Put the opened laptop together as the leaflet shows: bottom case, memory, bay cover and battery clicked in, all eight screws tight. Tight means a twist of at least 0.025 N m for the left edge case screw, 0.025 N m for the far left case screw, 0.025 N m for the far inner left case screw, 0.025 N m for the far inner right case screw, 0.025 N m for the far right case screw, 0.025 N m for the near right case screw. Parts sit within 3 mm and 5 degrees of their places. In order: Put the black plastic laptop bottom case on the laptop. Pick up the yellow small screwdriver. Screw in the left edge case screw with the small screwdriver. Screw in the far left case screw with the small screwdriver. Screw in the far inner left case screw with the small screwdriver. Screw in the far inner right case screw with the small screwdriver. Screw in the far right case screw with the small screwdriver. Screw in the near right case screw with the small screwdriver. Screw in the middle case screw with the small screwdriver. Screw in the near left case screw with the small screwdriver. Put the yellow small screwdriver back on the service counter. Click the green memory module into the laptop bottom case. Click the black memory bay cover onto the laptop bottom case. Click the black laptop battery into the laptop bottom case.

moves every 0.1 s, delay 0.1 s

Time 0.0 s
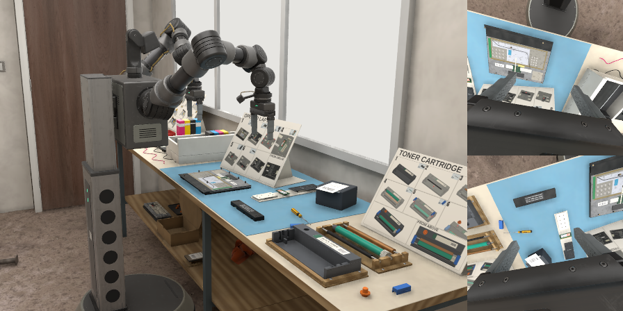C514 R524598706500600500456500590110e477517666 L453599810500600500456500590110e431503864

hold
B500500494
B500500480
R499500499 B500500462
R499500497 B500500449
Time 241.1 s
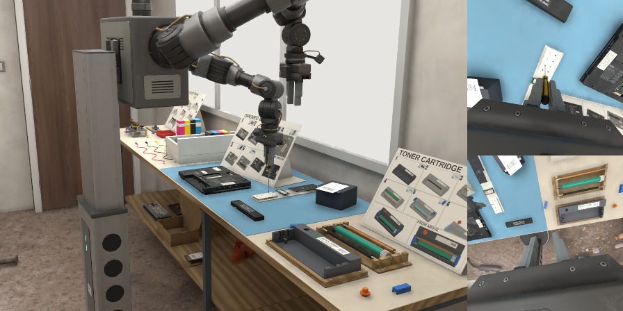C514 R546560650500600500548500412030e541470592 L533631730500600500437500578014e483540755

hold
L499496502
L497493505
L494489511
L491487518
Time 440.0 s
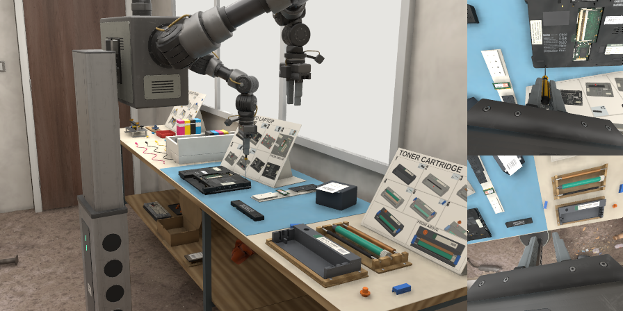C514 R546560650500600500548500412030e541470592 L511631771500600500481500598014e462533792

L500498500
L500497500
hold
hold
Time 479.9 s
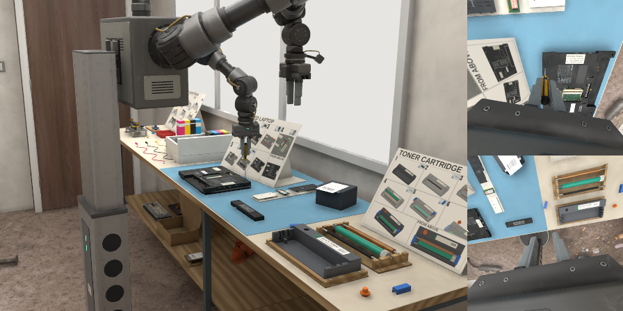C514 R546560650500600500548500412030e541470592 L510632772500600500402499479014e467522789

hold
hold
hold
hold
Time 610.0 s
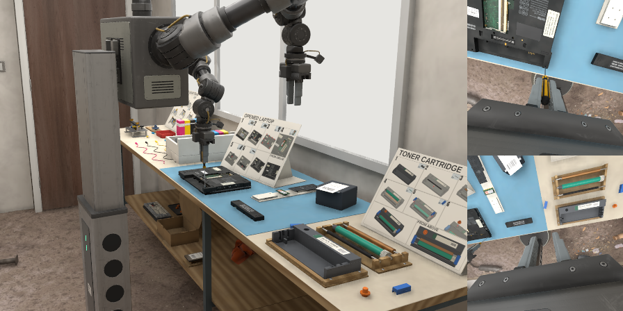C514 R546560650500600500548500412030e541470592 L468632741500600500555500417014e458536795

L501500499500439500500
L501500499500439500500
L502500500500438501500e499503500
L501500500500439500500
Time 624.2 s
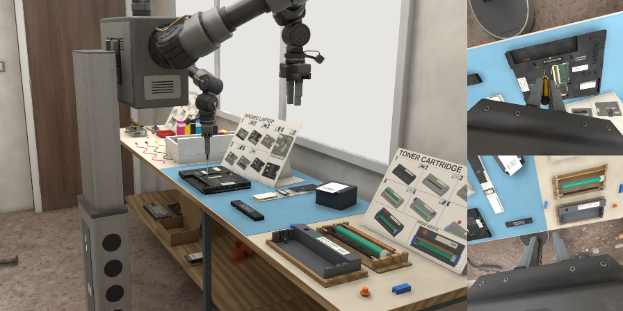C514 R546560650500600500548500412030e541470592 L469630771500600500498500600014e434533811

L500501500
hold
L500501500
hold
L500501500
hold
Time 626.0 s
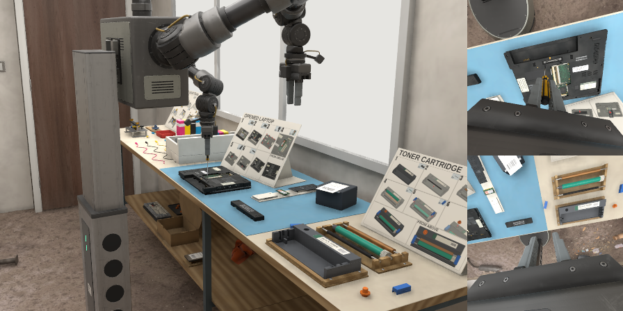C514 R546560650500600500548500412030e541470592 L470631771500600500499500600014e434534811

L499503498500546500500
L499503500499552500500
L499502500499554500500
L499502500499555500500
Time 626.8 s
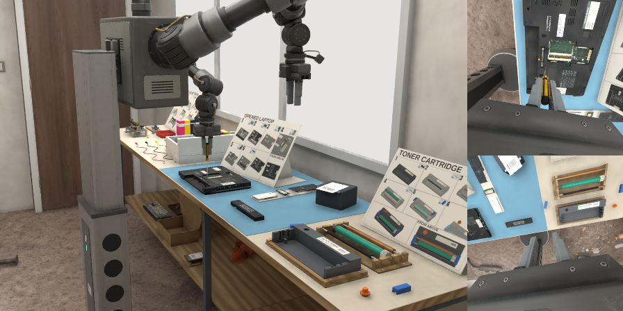C514 R546560650500600500548500412030e541470592 L469631770500600500598500521014e435532810

L498503499500554500500
L499502500499554500500
L498502501499555500500
L498502501499555500500
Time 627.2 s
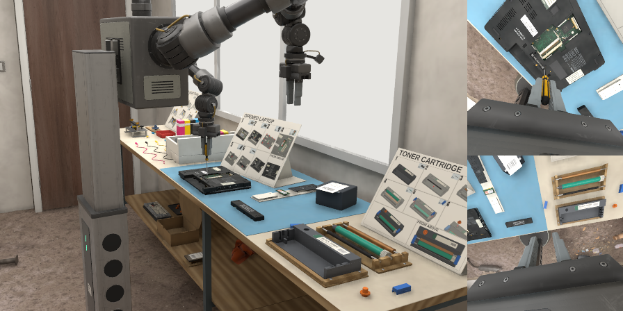C514 R546560650500600500548500412030e541470592 L469631770500600501586501449014e436530810

L499503500500554500500
L499503500500554500500
L499502500500554500500
L499502502499554500500
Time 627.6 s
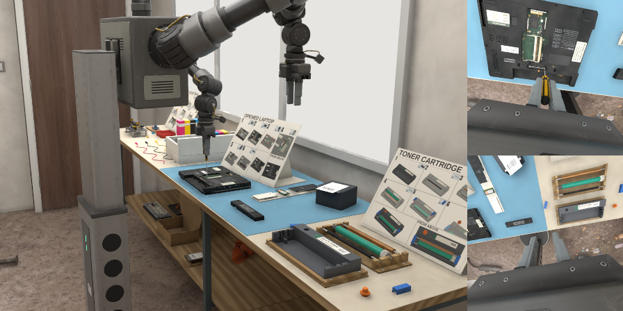C514 R546560650500600500548500412030e541470592 L468631771500600501528501404014e436529810

L500502502499554501500
L499502501500554500500
L500502501500554500500
L500502501500554500500
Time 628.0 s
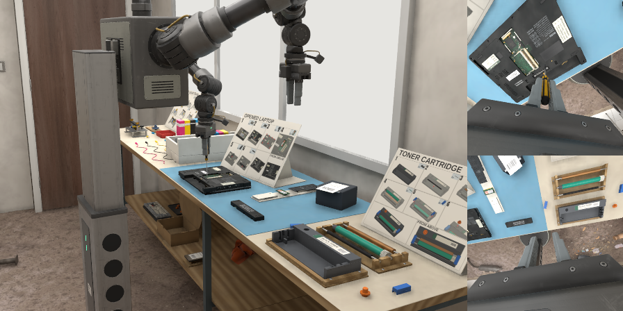C514 R546560650500600500548500412030e541470592 L468631771501600501455501411014e436527810

L501502500500554501500
L501502500500554500500
L500503500500554500500
L501503501499546500500
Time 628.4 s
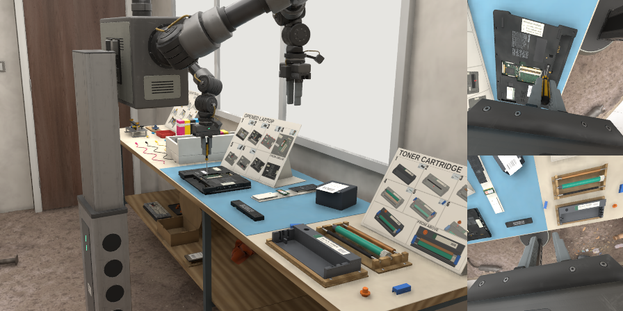C514 R546560650500600500548500412030e541470592 L469631771500600501406500465014e438526810

L500503501499527500500
hold
hold
L500502500500500500500
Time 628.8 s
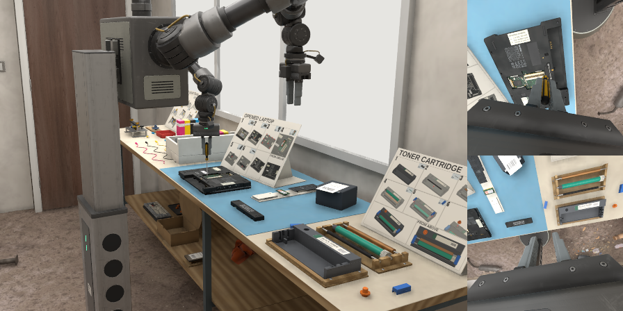C514 R546560650500600500548500412030e541470592 L469631772500600500400500497014e438525810

hold
hold
L499501500
L499498500500498500500
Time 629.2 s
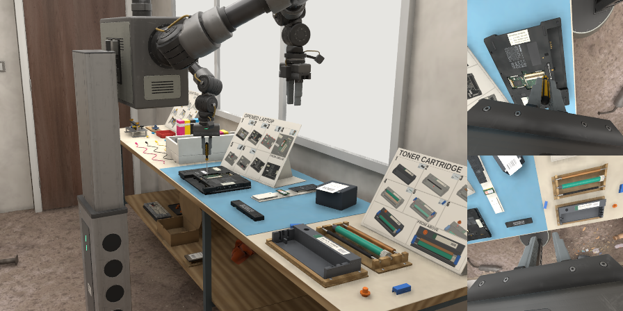C514 R546560650500600500548500412030e541470592 L469631772500600500400500498014e438525810

L499498500500481500500e499498501
L499498500500458500500
L498499499500444500500
L498500499500439500500
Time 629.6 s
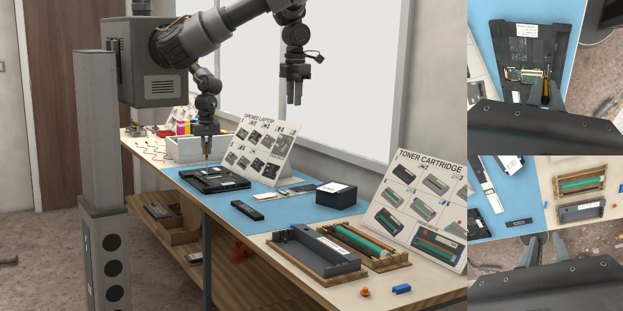C514 R546560650500600500548500412030e541470592 L468631772500600500408500461014e438525810

L499500499500440500500e496504502
L500500499500438500500
L500500499500439500500
L500500499500440500500
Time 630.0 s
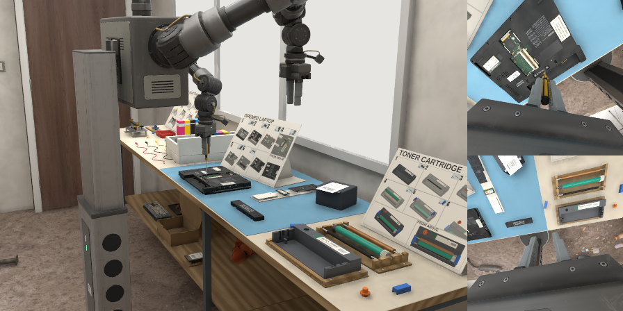C514 R546560650500600500548500412030e541470592 L468631771500600500469500405014e436527811

L500500498500439500500e497507500
L500500499500439500500
L501500499500439500500
L500500499500439500500e498504500
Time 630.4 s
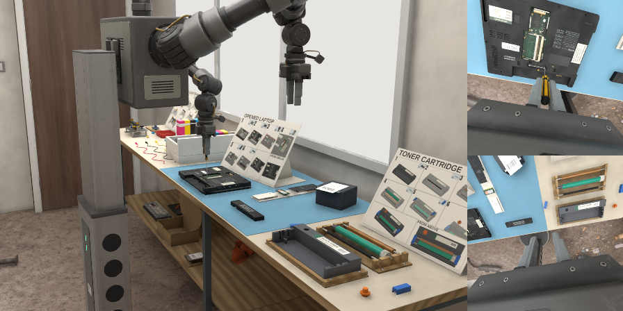C514 R546560650500600500548500412030e541470592 L468631771500600500551500414014e434530811

L501500498501439500500
L502499499500439500500
L502500499500439500500
L501500500500438500500e498505500
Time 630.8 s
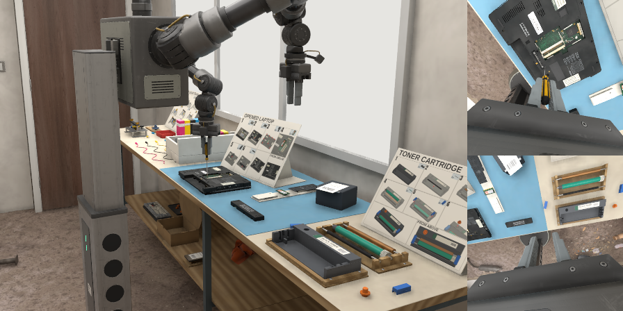C514 R546560650500600500548500412030e541470592 L469631770500600500599500483014e434533811

L501500501500439500500
L501500501500438500500
L501501500500439500500
L501501501500439500500e498504500
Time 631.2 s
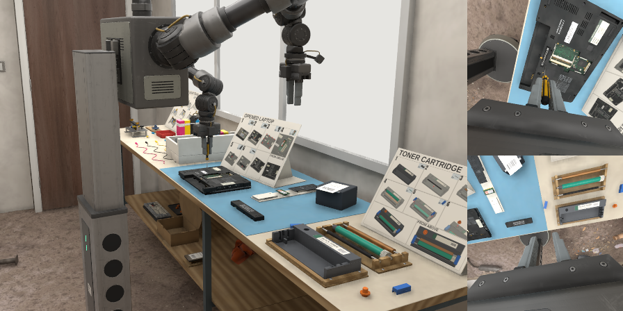C514 R546560650500600500548500412030e541470592 L469631770500600500577500564014e432535811

L500500501500439500500
L500500501500440500500
L500502501500459500500
L500504501
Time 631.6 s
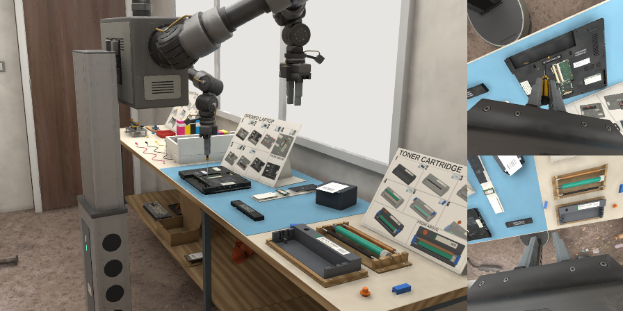C514 R546560650500600500548500412030e541470592 L469631771500600500506500600014e431537811

L500503499500515500500
L499503499500542500500e503496500
L499503498500558500500
L499503498500561500500
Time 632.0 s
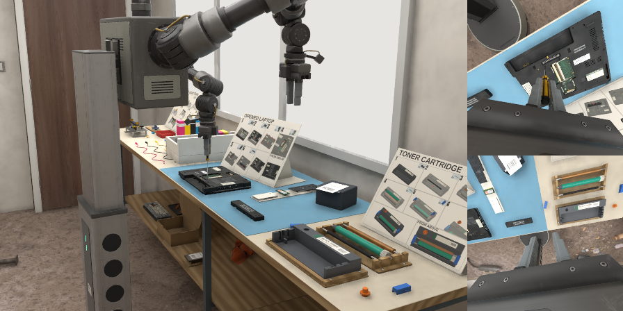C514 R546560650500600500548500412030e541470592 L469631771500600501533499594014e432537810

L499503498500563501500
L499503500499562501500e503494500
L498503500499563500500
L498503500499563500500
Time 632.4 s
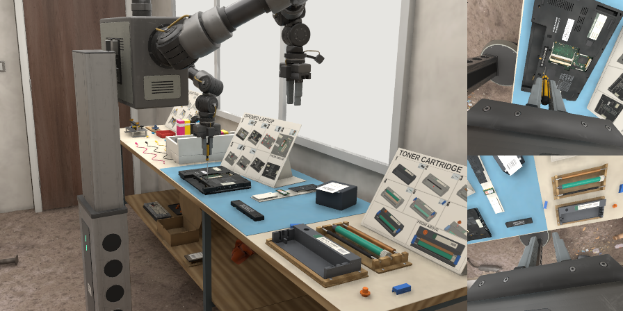C514 R546560650500600500548500412030e541470592 L469631771500600500593500537014e433535810

L498503499500562500500e503496500
L498503500500563500500
L498503500500562500500e504493500
L499503500500563501500
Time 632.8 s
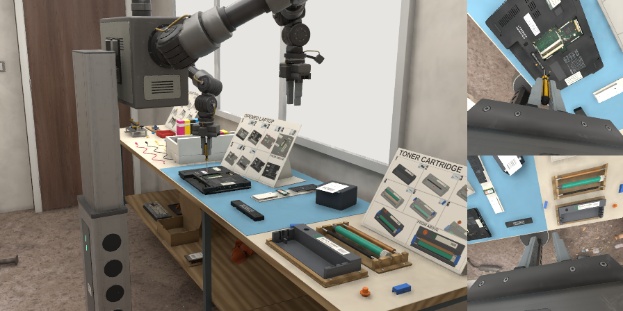C514 R546560650500600500548500412030e541470592 L469631770500600500589500454014e434533811

L499503500500563501500
L498503501500563500500
L498503502499562500500e501495500
L498503502499563500500
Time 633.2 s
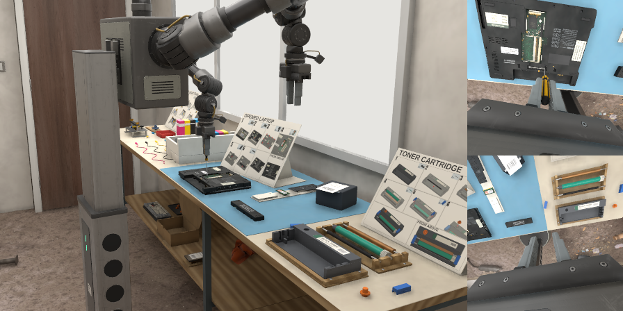C514 R546560650500600500548500412030e541470592 L468631771500600501523501403014e435530811

L500503501500563501500
L500503501500563501500e506495498
L500503501500562501500
L499503501500562500500e505494498
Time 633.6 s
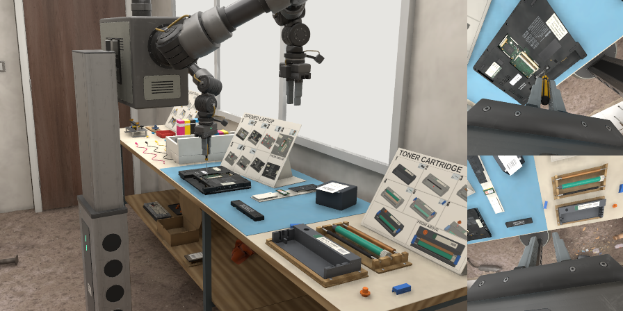C514 R546560650500600500548500412030e541470592 L468631771500600500441500419014e437527810

L500503501500563500500
L500503501500561500500
L501503500500544501500
hold
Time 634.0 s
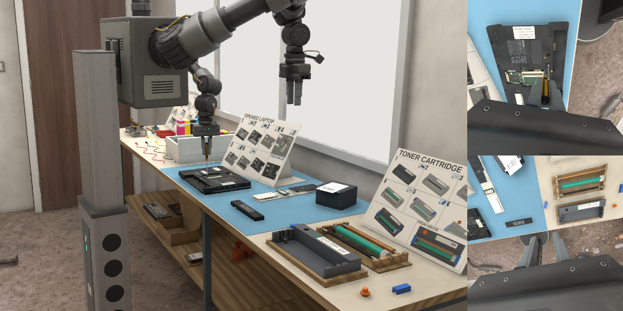C514 R546560650500600500548500412030e541470592 L469631772501600500401501488014e438525810

L500503500500506501500
hold
hold
L499500500
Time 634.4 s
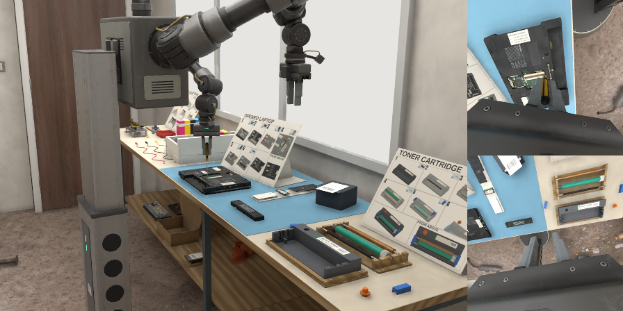C514 R546560650500600500548500412030e541470592 L469631772500600501400500497014e439524810

L499498501499497500500
L499498501499477500500e498498501
L499498500500455500500
L498499499500442500500
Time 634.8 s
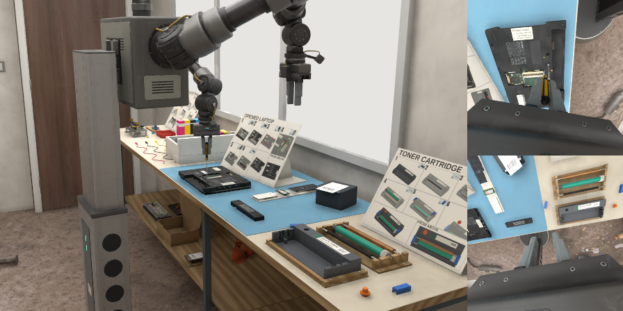C514 R546560650500600500548500412030e541470592 L468631772500600500403500476014e438524810

L498499499500439500500
L498500499500440500500
L499500498500439500500e498505500
L500501498500439500500
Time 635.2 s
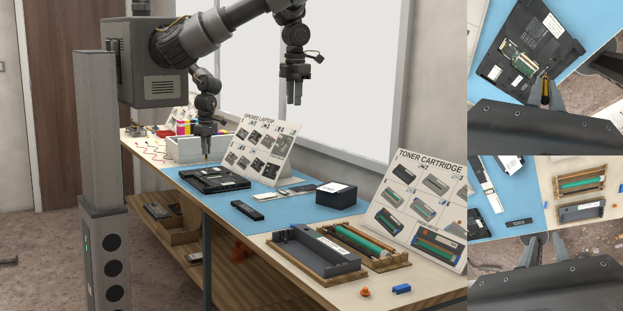C514 R546560650500600500548500412030e541470592 L468631771500600500453500412014e436527811

L500500498500439500500
L500500499500438500500
L500500499500439500500e499505499
L500500499500439500500
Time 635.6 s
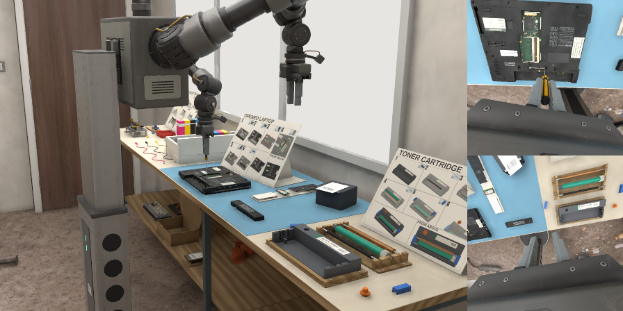C514 R546560650500600500548500412030e541470592 L468631771500600500536500407014e434529811

L501500499500439500500
L501500498500438500500
L502500499500439501500
L502500499500440500500e501505498
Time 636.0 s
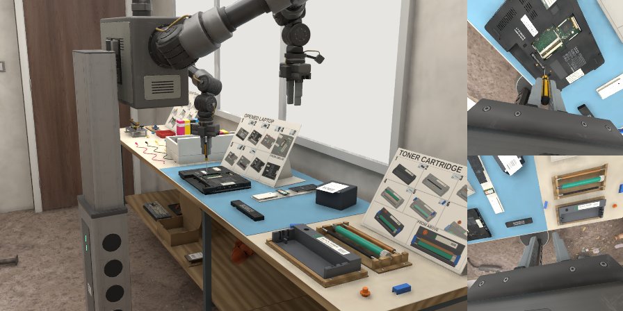C514 R546560650500600500548500412030e541470592 L468631770500600500594500467014e434532811

L501500500500440500500
L502500500500439500500
L501500501500439500500
L501500501500438500500e498504500
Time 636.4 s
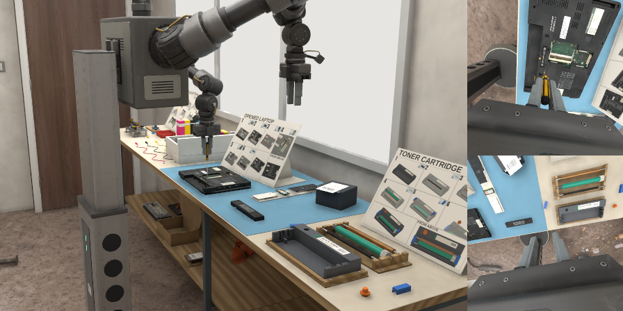C514 R546560650500600500548500412030e541470592 L469631770500600500587500549014e433534811

L501500501500438500500
L501500502500438500500
L500501501500444500500
L500503501500463500500
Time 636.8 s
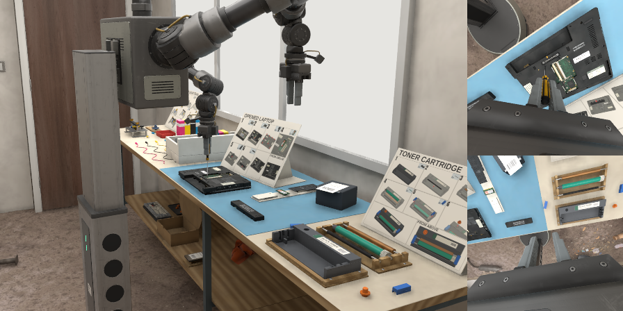C514 R546560650500600500548500412030e541470592 L469631771500600500520500598014e432536811

L500504500500489500500
L499503499500521500500e502497500
L499503499500546500500
L499503499500559500500
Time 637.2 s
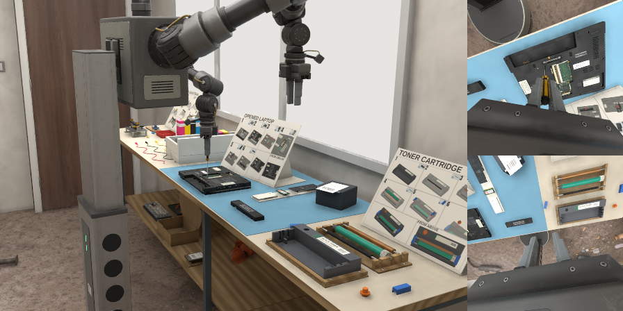C514 R546560650500600500548500412030e541470592 L469631771500600501518499598014e432537810

L498503499500562500500e503495500
L498503499500562500500
L499503499500563501500
L499503499500563501500
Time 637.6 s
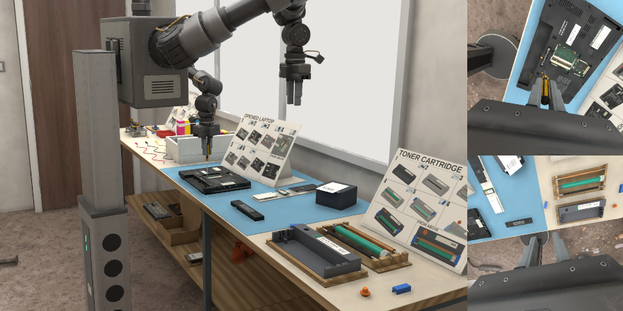C514 R546560650500600500548500412030e541470592 L469631770501600500585499552014e432535811

L499503499500562501500e504493501
L498503499500562500500
L497503500500563500500
L498503501499563500500
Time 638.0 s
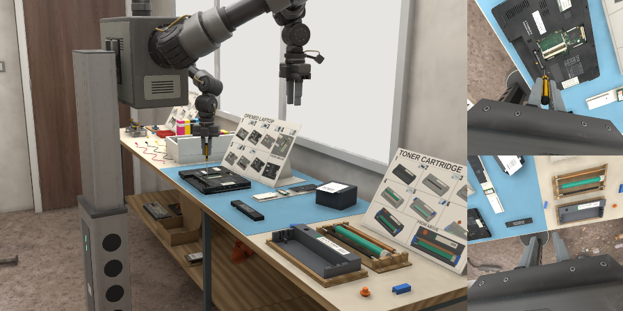C514 R546560650500600500548500412030e541470592 L469632770500600501595500470014e435532810

L499503501499563501500e503494500
L499503500500562501500
L498503501500563500500
L498503502499562500500e502493500
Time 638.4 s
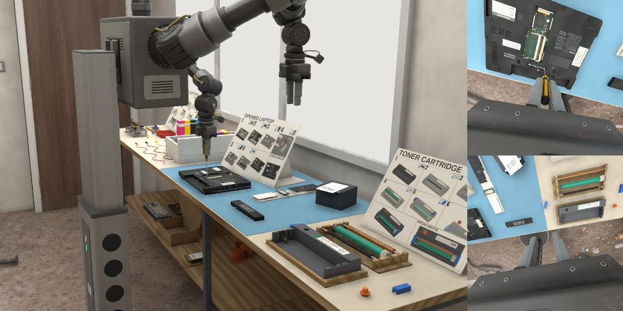C514 R546560650500600500548500412030e541470592 L468632771500600501539501408014e436530810

L500503502499562501500
L500503501500562501500
L499503501500562500500
L499503501500563500500
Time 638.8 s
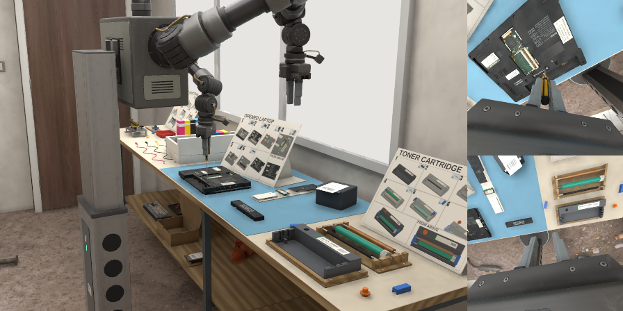C514 R546560650500600500548500412030e541470592 L468632771500600500456500410014e437527810

L500503501500563500500e506493498
L501503501500562501500e503499499
L501503501500558501500
L500503500500539500500
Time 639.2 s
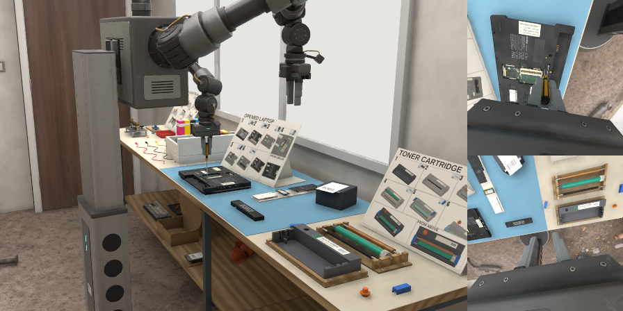C514 R546560650500600500548500412030e541470592 L469632772500600501404500473014e438525810

hold
L499503500
hold
hold
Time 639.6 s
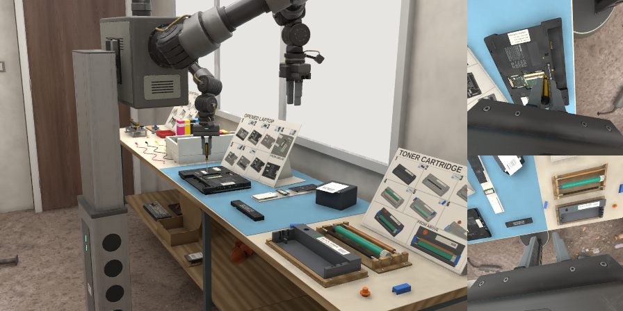C514 R546560650500600500548500412030e541470592 L469632772500600501400500497014e438525810

L499500500
L499498501499497500500
L499498501499477500500
L498498499500455500500
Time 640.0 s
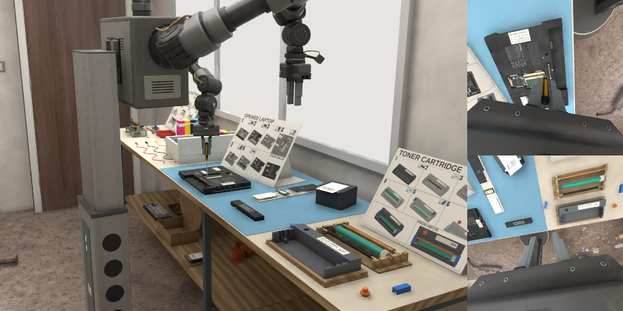C514 R546560650500600500548500412030e541470592 L469631772500600500400500492014e438525810

L498499498500443500500
L499499498500440500500
L499500499500439500500
L500500499500438500500e498505500
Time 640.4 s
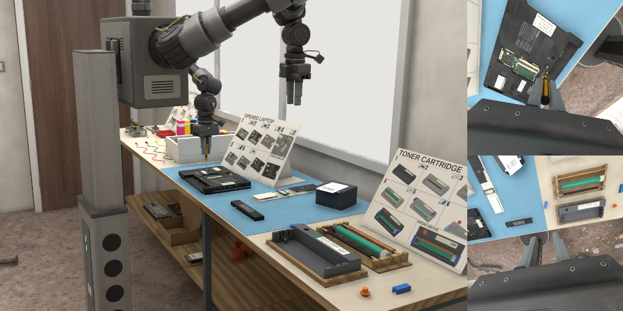C514 R546560650500600500548500412030e541470592 L468631771500600500435500424014e436528811

L500501499500439500500
L500500498500439500500
L500500499500440500500
L500500498500439500500
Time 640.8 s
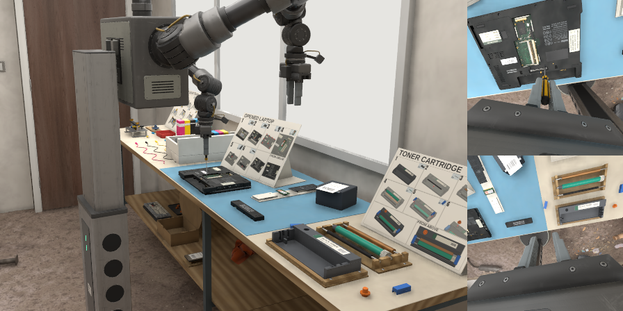C514 R546560650500600500548500412030e541470592 L468631771500600500515500401014e434530811

L500500499500439500500e499503500
L501500499500439500500
L502500499500439500500
L502500499500438500500
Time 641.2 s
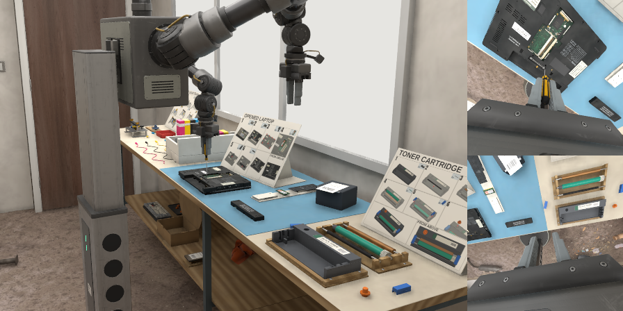C514 R546560650500600500548500412030e541470592 L468631770500600500584500446014e433532811

L502500500500438500500
L501500500500439500500e499503500
L501500500500439500500
L502500501500438500500
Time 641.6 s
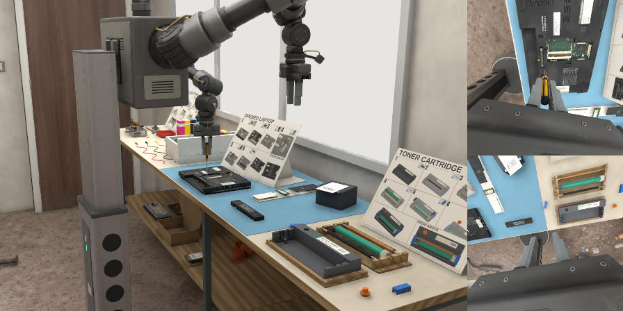C514 R546560650500600500548500412030e541470592 L469631770500600500596500529014e432535811

L501500501500439500500
L500500501500439500500
L500500501500440500500e497504500
L500501502500444500500
